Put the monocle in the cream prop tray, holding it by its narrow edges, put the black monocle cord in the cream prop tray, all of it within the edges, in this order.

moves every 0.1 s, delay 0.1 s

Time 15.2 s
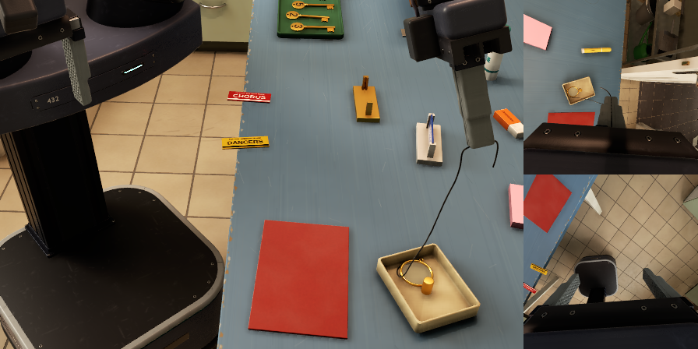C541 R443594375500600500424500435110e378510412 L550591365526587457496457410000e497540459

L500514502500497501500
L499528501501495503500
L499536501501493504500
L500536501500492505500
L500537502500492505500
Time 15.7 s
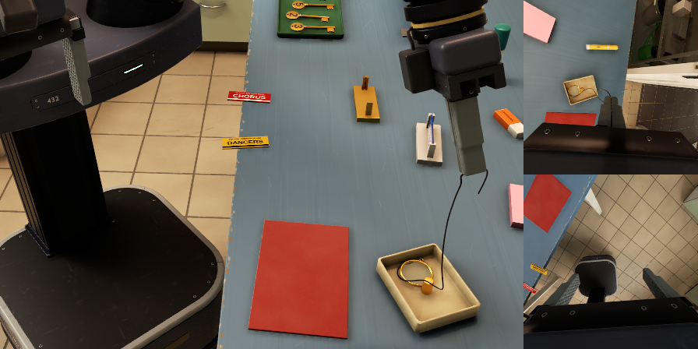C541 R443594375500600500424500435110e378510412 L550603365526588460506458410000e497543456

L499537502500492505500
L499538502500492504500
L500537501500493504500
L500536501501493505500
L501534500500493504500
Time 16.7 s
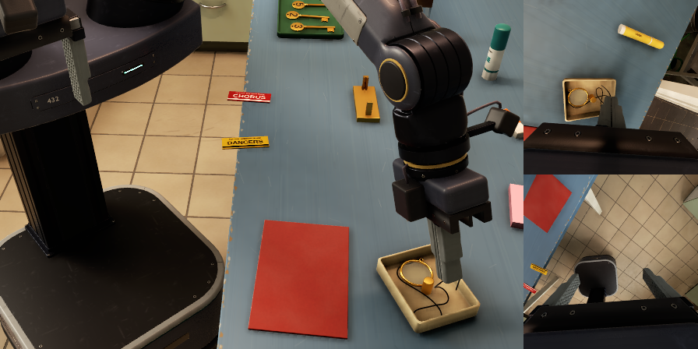C541 R443594375500600500424500435110e378510412 L552638364522592466529461413000e501562449

L502512500
L500506500
hold
L499499501
hold
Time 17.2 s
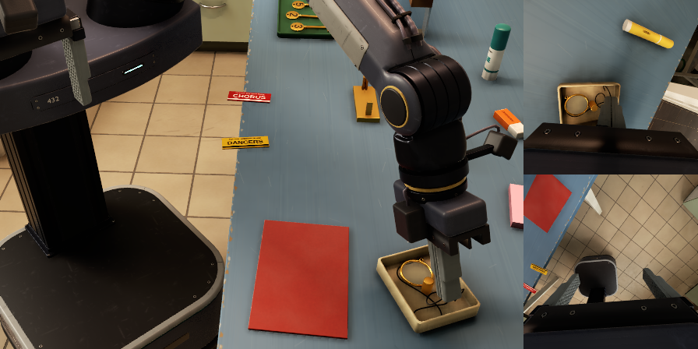C541 R443594375500600500424500435110e378510413 L553644363522591466529461413000e502567448

hold
hold
hold
hold
L500499501500500500514
hold
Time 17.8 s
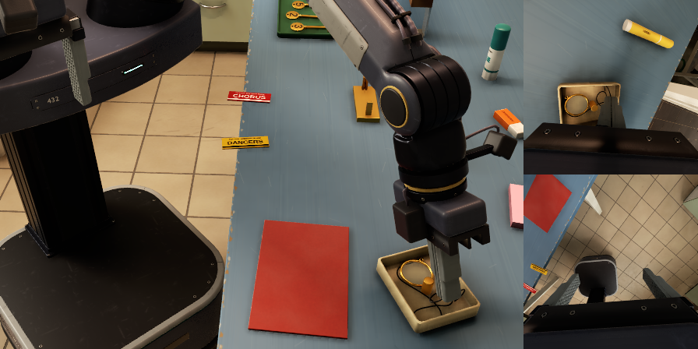C541 R443594375500600500424500435110e378510412 L553644363522591466529460413000e502567448

hold
hold
hold
hold
L499498501
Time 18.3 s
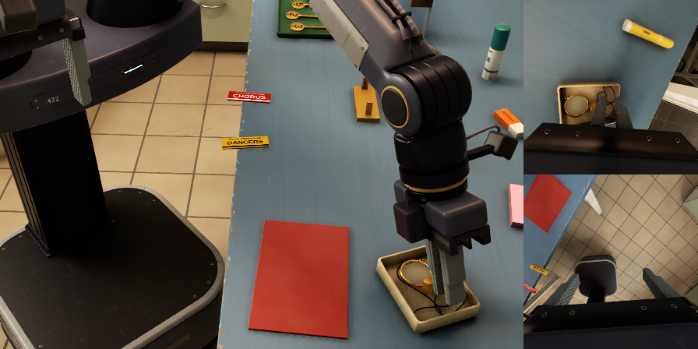C541 R443594375500600500424500435110e378510412 L553644363522591466529461413014e502567448

L498487504
L495472508
L492459514
L488455520500500500540
L484454526500500500540
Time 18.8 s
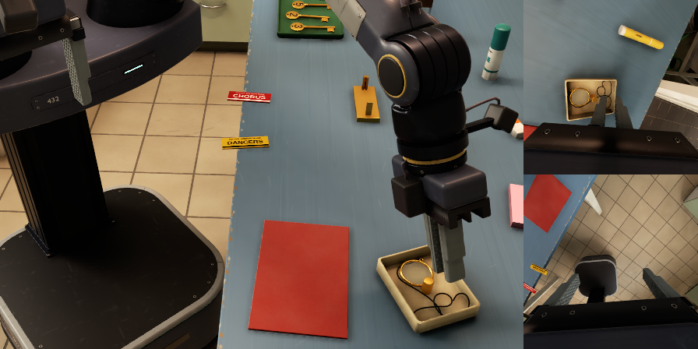C541 R443594375500600500424500435110e378510413 L551634366522591466529460413014e500557451

L482459530500500500540
L482463529501500500540e492459528
L485470526501500500540e494469525
L490482517501500501526e495483515
hold
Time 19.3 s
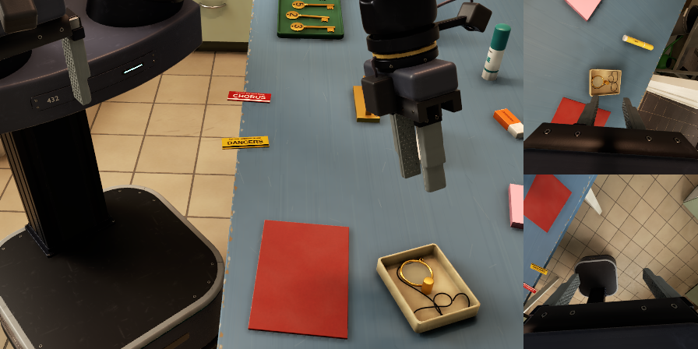C541 R443594375500600500424500435110e378510412 L543613379523591466529460413048e495532465

hold
L500500501500500500500
hold
hold
hold
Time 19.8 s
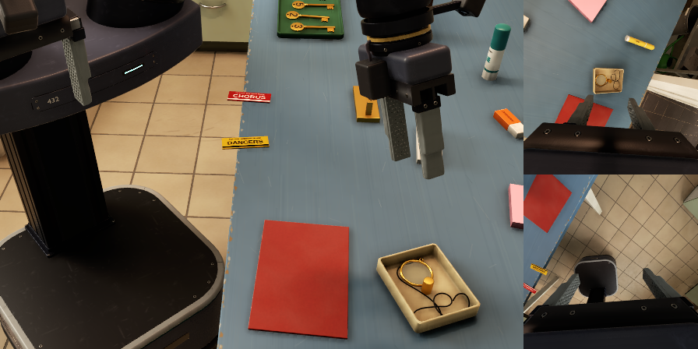C541 R443594375500600500424500435110e378511412 L542612381522591466529461413060e494530466

hold
hold
hold
hold
hold
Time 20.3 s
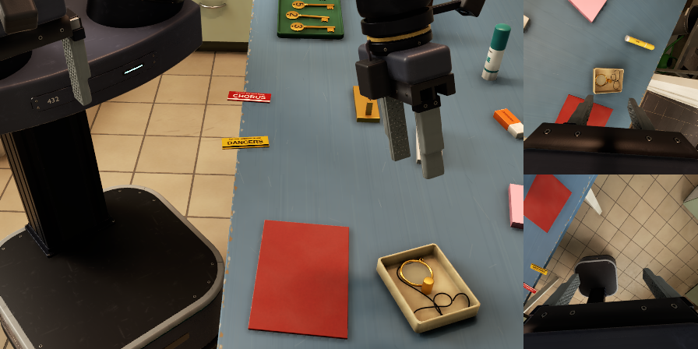C541 R443594375500600500424500435110e378511412 L541612381522591466529461413060e494530466

hold
hold
hold
hold
hold
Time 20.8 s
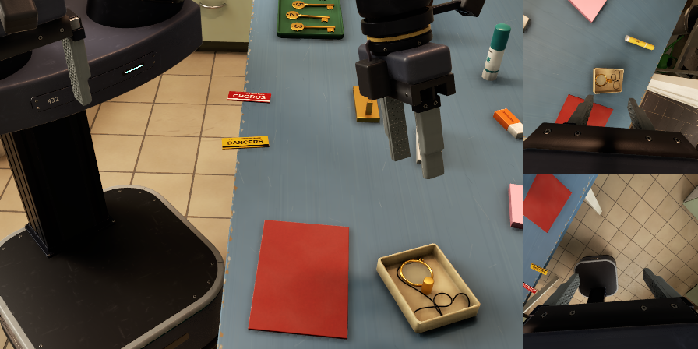C541 R443594375500600500424500435110e378511412 L541612381522591466529461413060e494530466

done
